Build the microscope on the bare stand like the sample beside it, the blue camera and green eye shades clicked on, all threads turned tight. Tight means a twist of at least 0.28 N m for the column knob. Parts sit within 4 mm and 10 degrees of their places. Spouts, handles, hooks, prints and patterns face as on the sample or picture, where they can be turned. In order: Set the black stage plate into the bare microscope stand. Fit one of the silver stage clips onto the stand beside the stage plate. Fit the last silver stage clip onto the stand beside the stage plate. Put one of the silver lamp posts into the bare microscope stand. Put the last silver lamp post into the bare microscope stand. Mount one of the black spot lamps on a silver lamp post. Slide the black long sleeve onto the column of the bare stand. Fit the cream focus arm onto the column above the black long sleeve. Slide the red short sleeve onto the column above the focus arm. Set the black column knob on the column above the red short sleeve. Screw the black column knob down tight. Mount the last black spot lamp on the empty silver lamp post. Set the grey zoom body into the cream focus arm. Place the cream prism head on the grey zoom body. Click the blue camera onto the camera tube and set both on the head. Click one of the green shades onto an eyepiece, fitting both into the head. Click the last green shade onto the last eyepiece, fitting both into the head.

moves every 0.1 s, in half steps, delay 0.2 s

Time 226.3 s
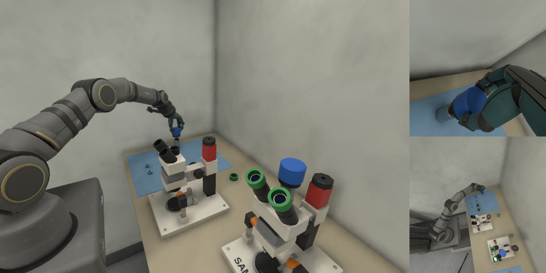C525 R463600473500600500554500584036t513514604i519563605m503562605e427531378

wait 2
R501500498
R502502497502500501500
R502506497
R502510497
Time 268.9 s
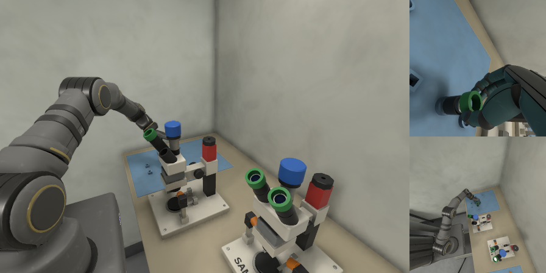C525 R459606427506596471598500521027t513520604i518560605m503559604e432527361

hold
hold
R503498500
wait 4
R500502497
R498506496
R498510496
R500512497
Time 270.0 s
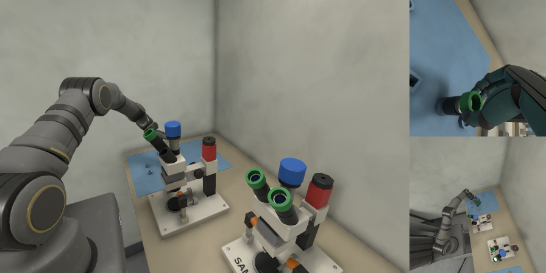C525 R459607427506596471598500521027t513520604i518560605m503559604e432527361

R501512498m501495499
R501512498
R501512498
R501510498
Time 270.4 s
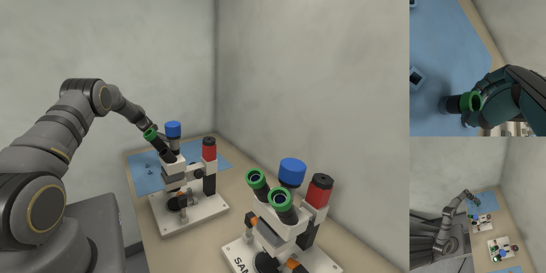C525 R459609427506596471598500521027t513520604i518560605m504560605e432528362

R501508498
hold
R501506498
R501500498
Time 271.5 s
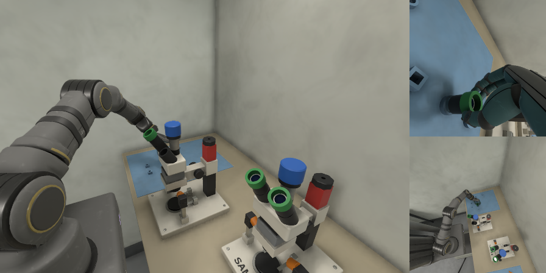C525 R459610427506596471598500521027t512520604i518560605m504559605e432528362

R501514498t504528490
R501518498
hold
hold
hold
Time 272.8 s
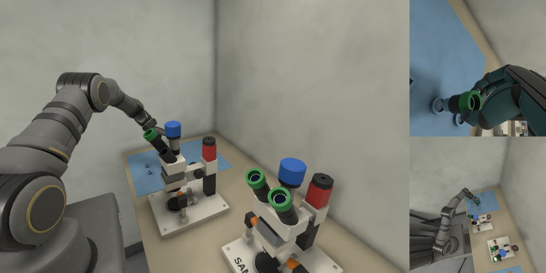C525 R459598426507596472598498519026t514520604i519559605m504559605e432522359

R502352484507516490500e487448468
R500350483507516490500e487456470
R502352484507516490500e490464473
R500352483507516490500e492472477
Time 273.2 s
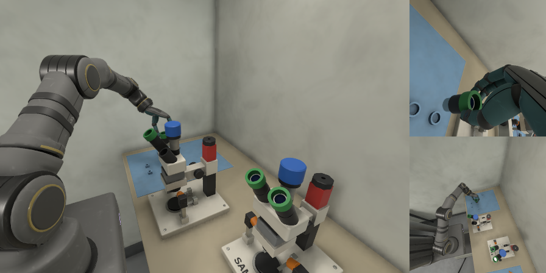C525 R459575424510597476599492510026t514520604i519559605m504559605e430513354

R501352478509518492500e493476480
R500354470509520492500
R501368446510522490500
R500386420512524487500
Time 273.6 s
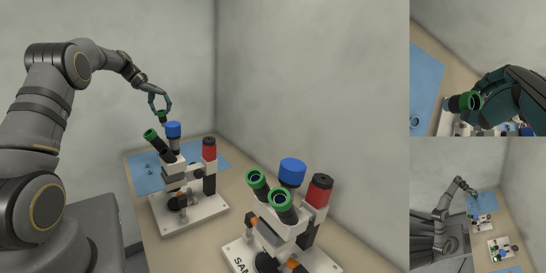C525 R459551422512597479599487500026t514520604i519559605m504559605e429508350

R499416389514526485500
R497444368514528485500
R497470355515528486500
R497486350514528488500
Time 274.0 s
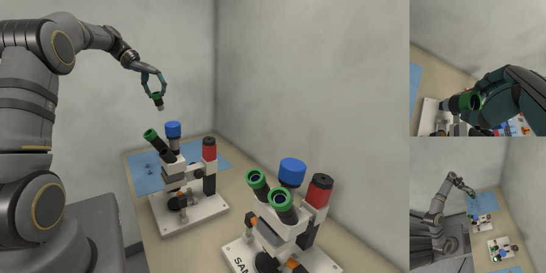C525 R459535407517597485597481485026t514520604i519559605m504559605e429497337

R497492348514528488500
R498496346514528488500
R497496348516528489500
R500500347516528489500
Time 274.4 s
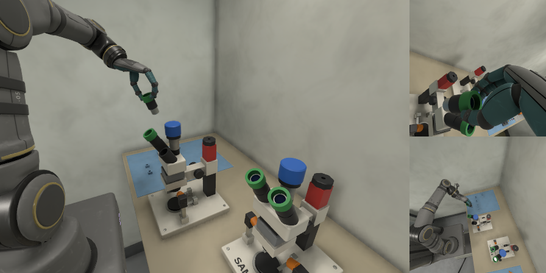C525 R458533383522597490592476469026t514520604i519559605m504559605e430488315

R506512352517528490500
R517532365517530490500e519506384
R533562407516526492500
R542584454513522492500
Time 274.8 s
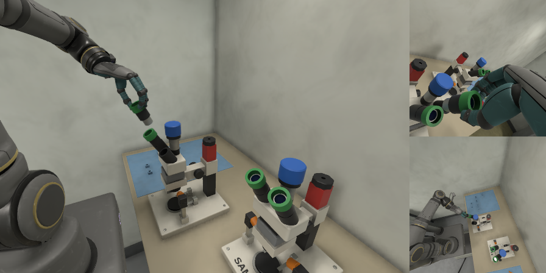C525 R459535358527596497584475451026t514520604i519559605m504558605e432487294

R543584492508514496500t502529489
R535568506505510496500
R522540507
hold
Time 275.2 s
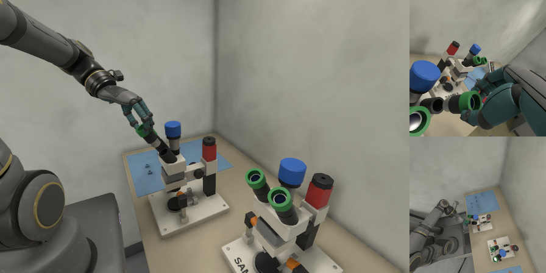C525 R465547355530595500579475444026t513520604i519559605m504559605e433487292

hold
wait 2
R503502500
R503504500501500498500
R504508501t505529489
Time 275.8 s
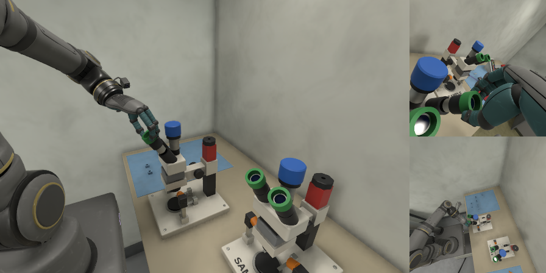C525 R466549356530595500578475443026t512520604i519559605m504559605e433487294

R506510502
R508512503
R509512504
R509512504
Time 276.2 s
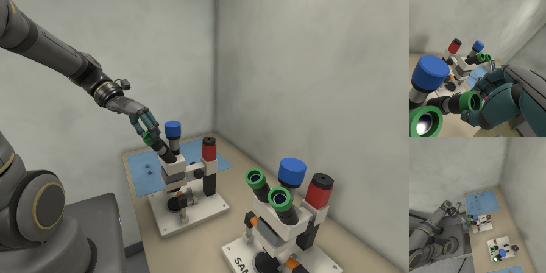C525 R467551356531595500578475442026t513520604i519559605m504559605e433487295

R509512502
R509512502
R509512502
R509512504
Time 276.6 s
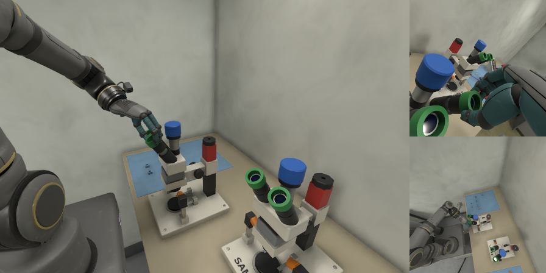C525 R468553356531595500578475442026t513520604i519559605m504559605e433487296

R508512503
R508510503
hold
hold
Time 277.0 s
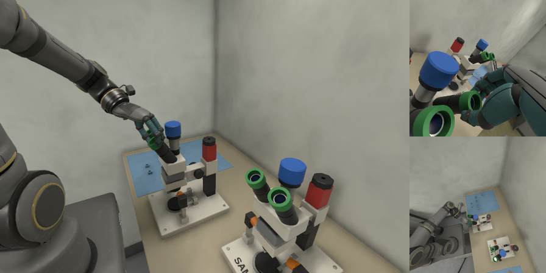C525 R469555357531595500578475442026t513520604i519559605m504559605e432487298

R503500500
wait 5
Rt503518495i498487497m500495499
Rt500503500i500498500m500499500
Rt500499500i500501500m500501500
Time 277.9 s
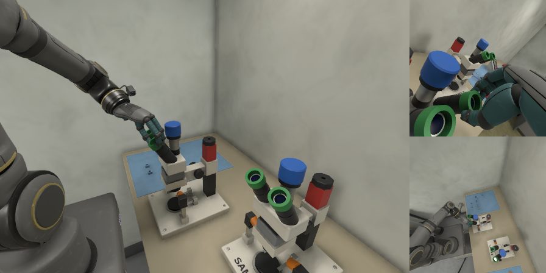C525 R469555357531595500578475442026t513520604i519559605m504559605e432487298

Rt500499500i501501500m500501500
Rt500499500i500502500m500502500
Rt500498500i500502500m500503500
Rt500492500i500507500m500507500
Rt500494500i499505500m500505500
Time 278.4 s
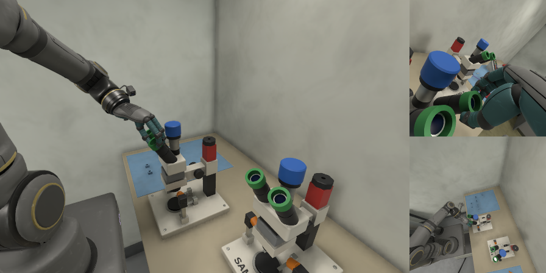C525 R469555357531595501578475442032t513517605i519563605m504562605e432487298

Rt500496500i499502500
hold
R498492499t500497500i499503500m500504500
R494474498
R488450499
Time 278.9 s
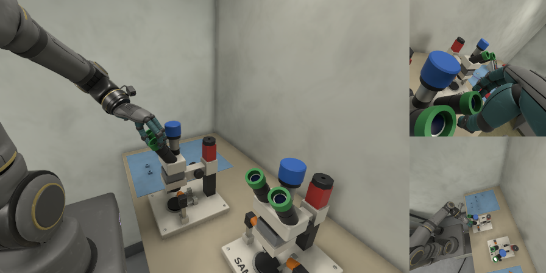C525 R469554357531595500578475442046t513510605i518568606m504568605e432487298

R488424499
R490414500t500499500
R496420499
R498440499
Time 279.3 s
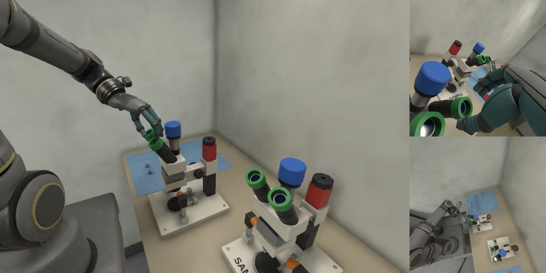C525 R467545357531595501578475442049t513509605i517570605m504570605e433487294

R501464498
hold
hold
hold
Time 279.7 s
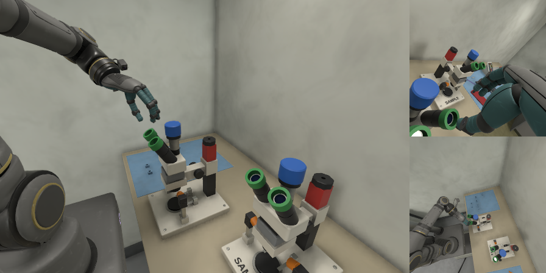C525 R466537357531595500578475442049t513508605i517570605m504570605e433487292

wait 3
R503502500
hold
hold
R503500500
hold
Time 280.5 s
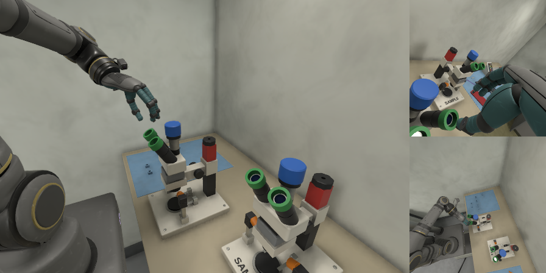C525 R466537357531595500578475442049t513508605i517570605m504570605e433487292

hold
hold
hold
hold
